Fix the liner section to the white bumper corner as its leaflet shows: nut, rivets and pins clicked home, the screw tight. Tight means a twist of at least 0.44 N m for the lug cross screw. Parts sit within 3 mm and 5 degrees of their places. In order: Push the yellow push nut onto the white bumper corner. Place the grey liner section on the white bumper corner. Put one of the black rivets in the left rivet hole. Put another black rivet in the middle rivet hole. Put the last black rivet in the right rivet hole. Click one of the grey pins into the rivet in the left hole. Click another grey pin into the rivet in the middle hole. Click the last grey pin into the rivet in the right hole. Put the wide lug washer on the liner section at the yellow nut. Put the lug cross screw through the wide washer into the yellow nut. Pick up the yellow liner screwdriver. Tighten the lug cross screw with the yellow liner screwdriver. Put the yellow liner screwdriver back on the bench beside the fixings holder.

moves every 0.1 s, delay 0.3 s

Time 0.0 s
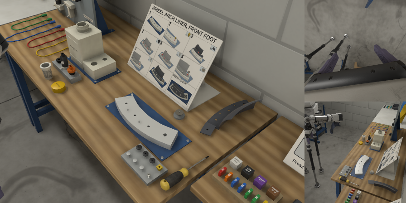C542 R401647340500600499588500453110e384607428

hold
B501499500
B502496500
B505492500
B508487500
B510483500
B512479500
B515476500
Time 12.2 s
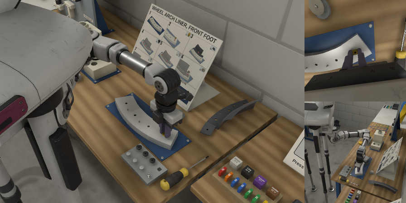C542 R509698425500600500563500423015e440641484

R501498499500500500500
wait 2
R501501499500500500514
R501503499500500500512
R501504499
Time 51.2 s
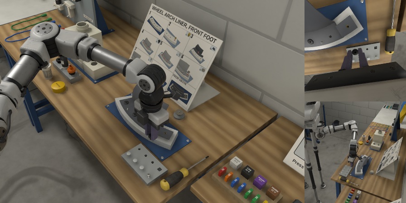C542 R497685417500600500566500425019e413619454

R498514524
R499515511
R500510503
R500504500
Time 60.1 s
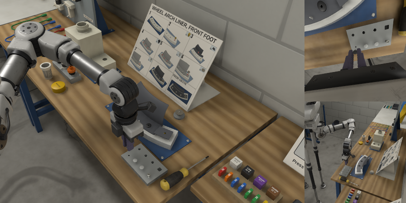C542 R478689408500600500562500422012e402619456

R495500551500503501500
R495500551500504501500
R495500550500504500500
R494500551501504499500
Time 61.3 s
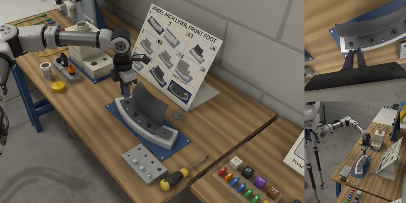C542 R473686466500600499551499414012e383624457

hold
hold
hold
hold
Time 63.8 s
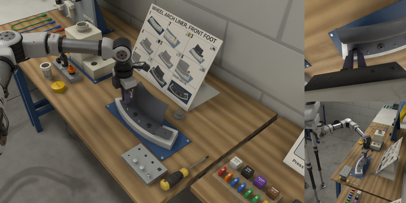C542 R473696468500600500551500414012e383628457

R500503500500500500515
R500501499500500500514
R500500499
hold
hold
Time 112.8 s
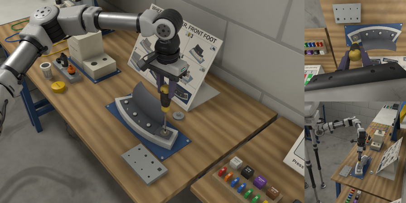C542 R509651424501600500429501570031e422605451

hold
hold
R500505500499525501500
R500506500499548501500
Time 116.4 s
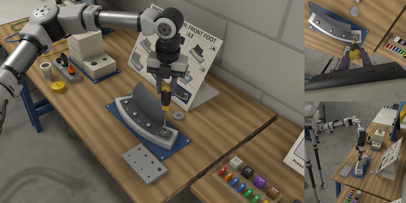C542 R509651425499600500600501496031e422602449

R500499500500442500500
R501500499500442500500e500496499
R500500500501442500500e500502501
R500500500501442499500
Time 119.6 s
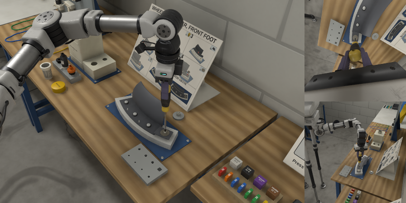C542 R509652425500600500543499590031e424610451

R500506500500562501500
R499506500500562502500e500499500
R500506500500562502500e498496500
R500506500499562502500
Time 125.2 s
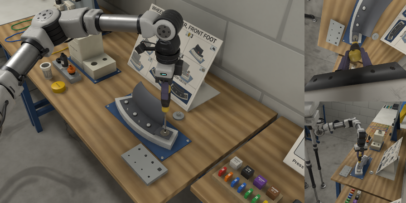C542 R509652425500600500543499590031e423609451

R500506500500561502500e500501500
R500506500500561502500e502508501
R500506500499562502500e503510501
R499506500499562502500e499498500
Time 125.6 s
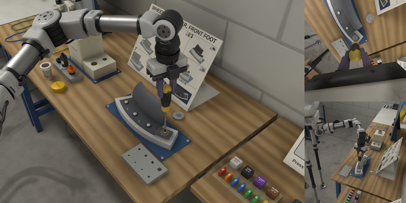C542 R509652425501600501597499525031e423608451

R499506500500562502500e498497500
R499506500500562502500e500504501
R500506501500558502500
R500506501500538502500
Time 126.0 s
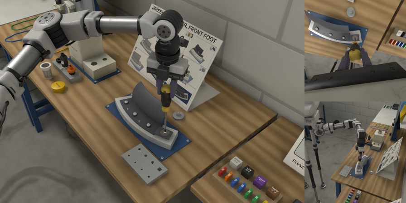C542 R509652425501600501582500442031e423608451

R500506501500516501500
hold
hold
R500502500500498501500
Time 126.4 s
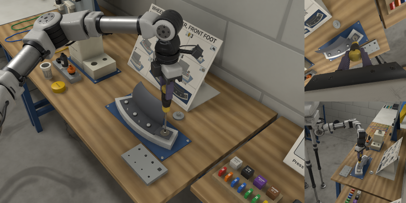C542 R509652425501600500531500405031e424610451

R499498500500494501500
R499497500500491501500
R499497500500486501500
R500498500500469501500
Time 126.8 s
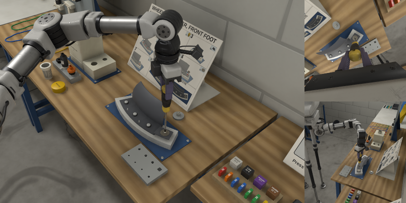C542 R509652425501600500533500406031e424610451

R500499500500452500500
R500500500500444499500
R499500500501442499500
R500500500500442500500
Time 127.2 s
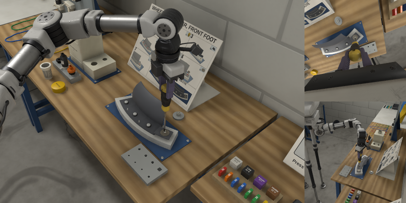C542 R509651425500600500563500422031e424607451

R500500500500442500500
R500500501500442499500
R500500500500442499500
R500499500500442500500
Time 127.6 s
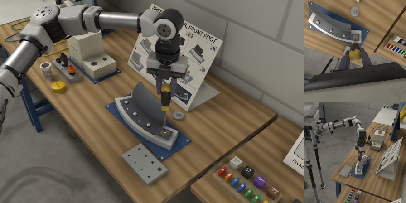C542 R509651425499600500600501496031e423603450

R500499500500442500500
R500500500501442499500
R500500500500441499500e498499500
R500500500500441500500
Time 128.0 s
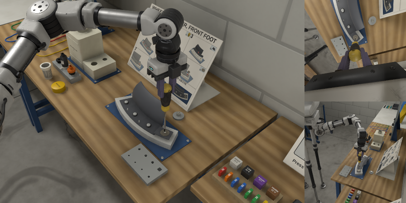C542 R509651425499600500569501573031e422597448

R500500500500442500500e500498499
R500500500501442500500e500503501
R500500500500442499500
R500500500500442499500e499498500
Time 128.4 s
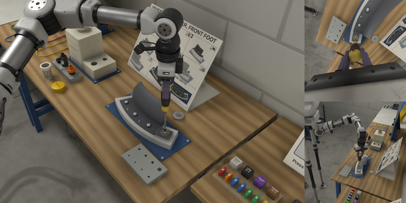C542 R509651425500600499489500599031e421596448

R500499500500442500500e500502501
R500500500500442500500
R500500500500442500500e500501500
R500499500501442500500e500501500
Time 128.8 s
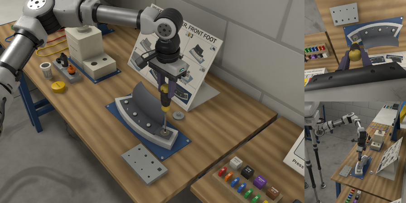C542 R509651425500600499418501557031e421596448

R500500500500445500500
R500503500500465500500
R500505500
R500506500500502500500
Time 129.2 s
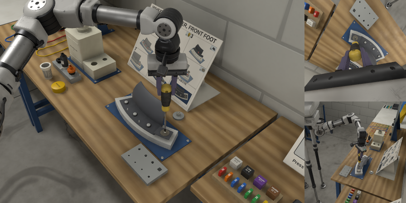C542 R509651425500600500403500476031e421595448

R500506500500511500500
R500506500500530501500
R500506501500549501500
R500506501500559501500
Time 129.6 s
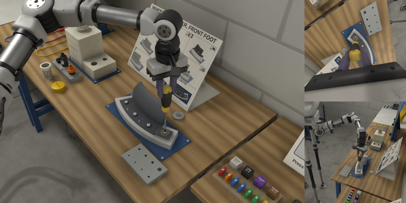C542 R509652425501600500408501460031e421595448

R500506500500561501500
R500506500500562501500
R500506501499562501500e501511503
R499506501499562501500
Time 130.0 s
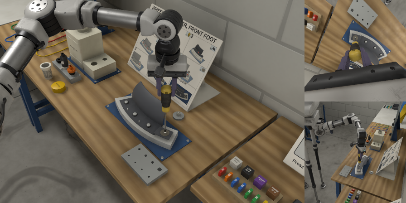C542 R509652425501600500404501527031e422600449

R499506500499562501500
R500506500500562501500
R500506500499562501500
R500506500499562501500
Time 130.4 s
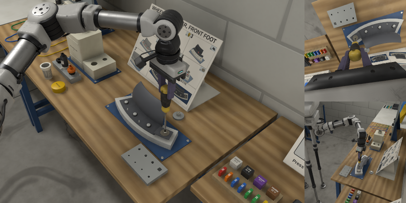C542 R509652425501600500458500591031e422604450

R500506500499562501500
R500506500499562501500
R500506500499562502500
R500506500500562502500e500499500
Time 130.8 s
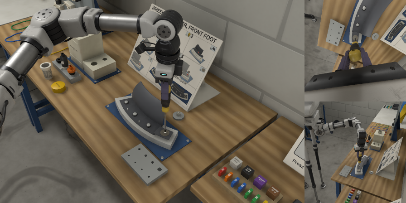C542 R509652425500600500543499590031e423608451

R500506500499562502500e499498500
R499506500499561502500
R499506500500562501500
R499506500500562502500e500500500
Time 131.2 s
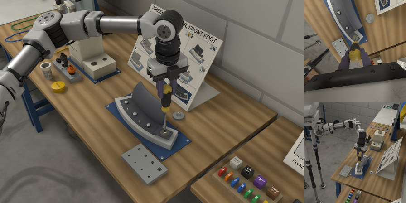C542 R509652425500600501597499525031e423608451

R500506501500562502500e498497500
R500506501500562502500e501502500
R500506501500558502500
R499506500500537501500
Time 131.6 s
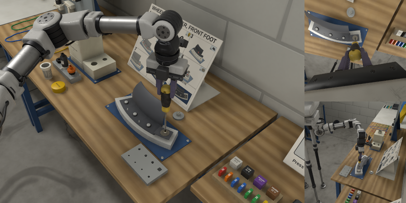C542 R509652425501600501582500442031e423608451

R499506500500515501500
hold
R500506501
hold
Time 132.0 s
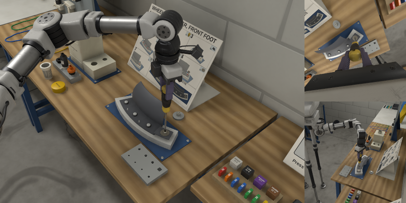C542 R509652425501600500531500405031e423610451

R500502501500498501500
R500498500500494501500
R500497500500492501500
R499497500500487501500
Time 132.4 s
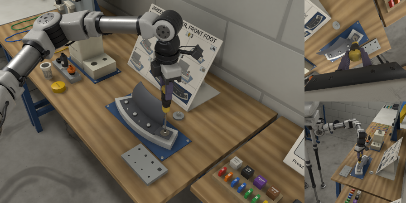C542 R509652425501600500531500405031e423610451

R499498500500469500500
R500499500500452500500
R500500500500444500500
R500500500500442500500
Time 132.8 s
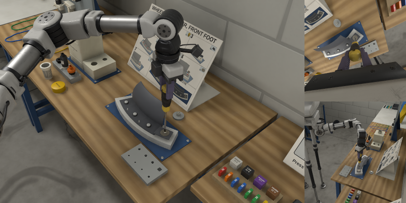C542 R509651425500600500548500412031e423608451

R499500500500442499500
R499499501501442499500
R500499500500442500500
R500500500500442500500
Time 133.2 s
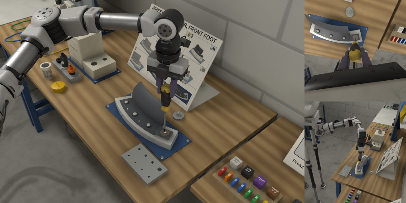C542 R509651425499600500597500475031e423604450

R500500500500442499500
R500500500500442499500
R500500500500442500500
R500500500500442500500e500500500
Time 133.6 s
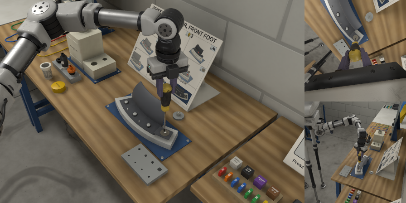C542 R509651425499600500582501557031e422598449

R500500500500442499500
R500500500500441499500e499498500
R500500500501441500500e501503501
R500500499500442500500
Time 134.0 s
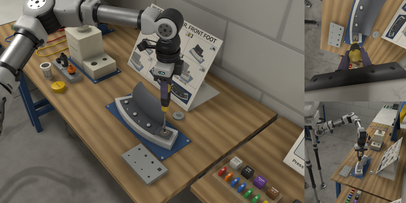C542 R509651425500600499511501599031e421596448

R500500500500442500500e501501500
R500499501500442500500e500501500
R500500500500442500500e500498499
R500500500501442500500e500502501
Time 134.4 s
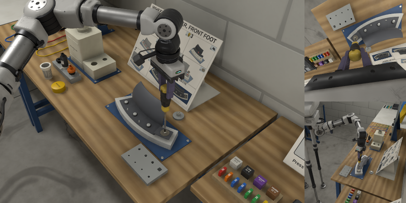C542 R509651425500600499432501573031e421596448

R500499500501442500500
R500500500500445499500
R500503500500465499500
R500505500
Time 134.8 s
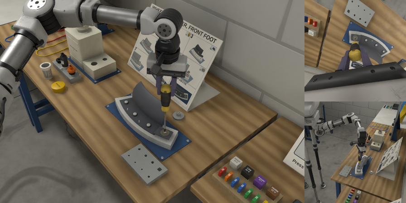C542 R509651425500600500400500497031e421596448

R500506500500502501500
R500506500500511501500
R500506500500530501500e502513504
R500506501500549501500e502518506
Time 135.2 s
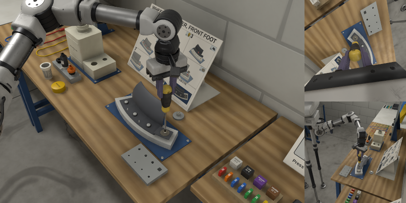C542 R509652425501600500410501457031e421594447

R500506501500559501500
R500506501500561501500
R500506500500562501500
R500506500500562501500e501509502
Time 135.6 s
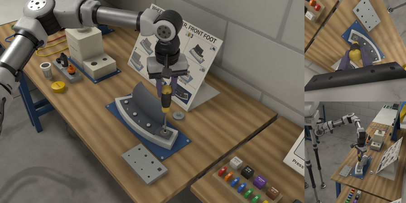C542 R509652425501600500400501505031e421599449

R500506501499562501500
R500506501499562501500
R500506500499562501500
R499506500500562501500
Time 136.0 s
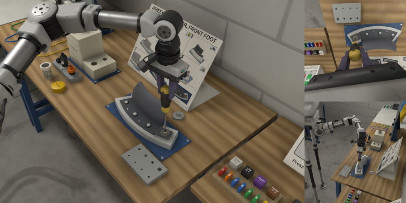C542 R509652425500600500440500580031e422603450

R499506500499562501500
R500506500499562501500
R500506500499562502500
R500506500499562502500
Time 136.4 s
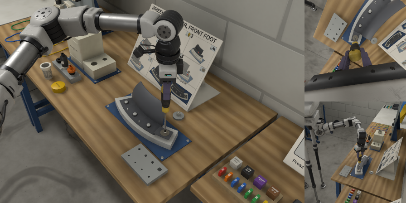C542 R509652425500600501522499597031e423607451

R499506500499561501500e499502501
R499506500499561501500e499498500
R500506500500562502500
R500506500500562502500
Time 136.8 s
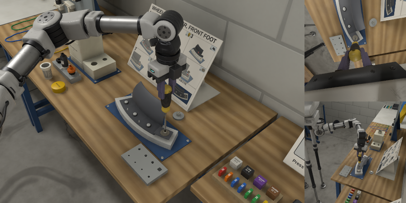C542 R509652425500600500589499546031e423609451

R500506500500562502500
R499506501500562502500e499497500
R499506501500562502500e497495500
R499506501500558502500
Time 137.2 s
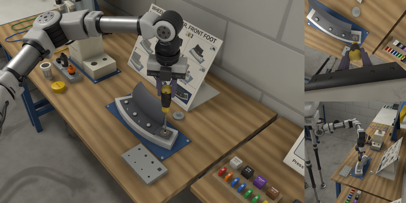C542 R509652425501600501592500462031e424611451

R500506500500538501500
R500506501500516501500
hold
hold
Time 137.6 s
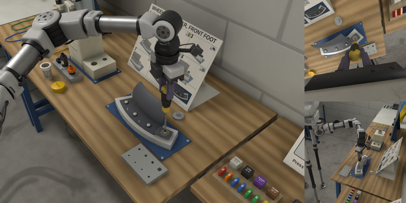C542 R509652425501600500535500406031e423610451

R500502500500498501500
R500499500500494501500
R499497500500491501500
R499497500500486501500
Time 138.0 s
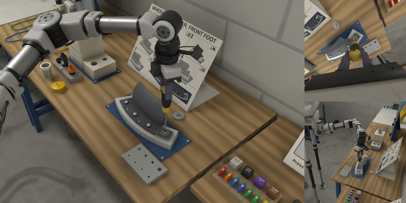C542 R509652425501600500531500405031e423610451

R499497500500469500500
R500499500500452500500
R500500501500444500500
R500500500500442500500
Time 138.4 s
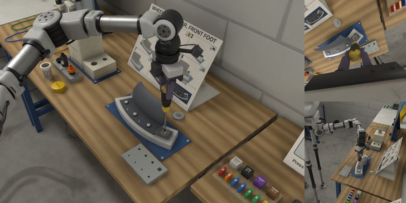C542 R509651425500600500548500412031e423608451

R500500500500442499500
R500500500501442499500
R500500500500442500500
R499500500500442500500
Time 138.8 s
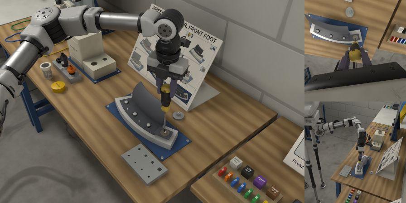C542 R509651425499600500597501475031e423603450

R500500500500442499500
R500499500500442499500
R500499500500442500500e499493498
R500500500500442500500e500500500
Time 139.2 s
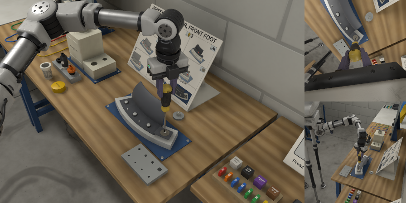C542 R509652425499600500582501557031e422598449

R500501500500442500500
R500500500501442500500e500503501
R500500500501441500500
R500500500500442499500e499496499
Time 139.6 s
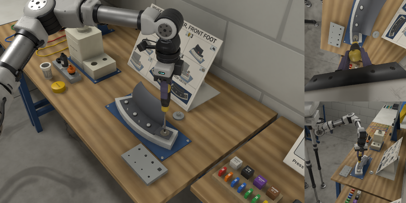C542 R509651425500600499511501599031e421596448

R500499500500442499500e499502501
R500499500500442500500
R500500500500442500500e501500500
R500500500501441500500e500503501
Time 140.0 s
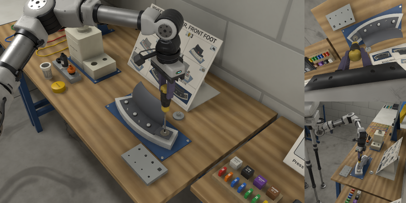C542 R509651425500600499432501574031e421596448

R500500500501441500500
R500501500500446500500e501504501
R500502500500466500500e501511504
R500506500
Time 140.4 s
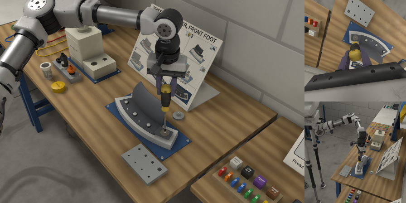C542 R509651425500600500400500496031e421596448

R500506500500502500500
R500506500500511500500
R500506500500530501500
R500506501500548501500
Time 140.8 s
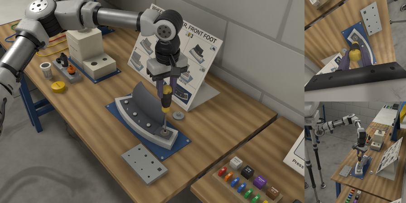C542 R509652425501600500410500457031e421599449

R500506501500558501500e500510503
R500506501500562501500e500508502
R500506500500562501500
R500506500500562501500
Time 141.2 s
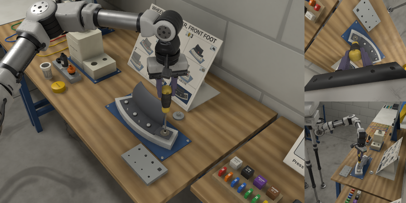C542 R509652425501600500400501505031e422602450

R500506500499562501500
R500506501499562501500
R500506500499562501500
R500506500499562501500
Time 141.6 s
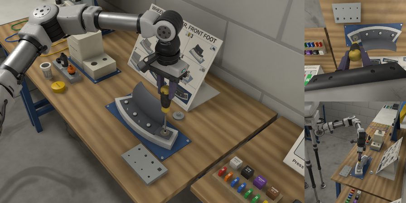C542 R509652425500600500440500580031e423605450

R500506500499562501500
R500506500499562501500
R500506500499562501500e498501501
R500506500500562501500e499498500
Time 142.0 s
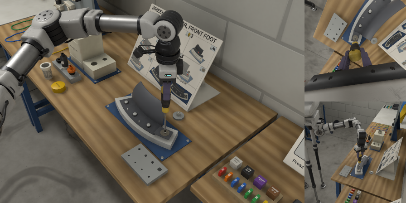C542 R509652425500600500522500598031e423609451

R500506500500562501500
R500506500500562502500
R500506500500562502500e500505501
R499506500500562502500e498496500
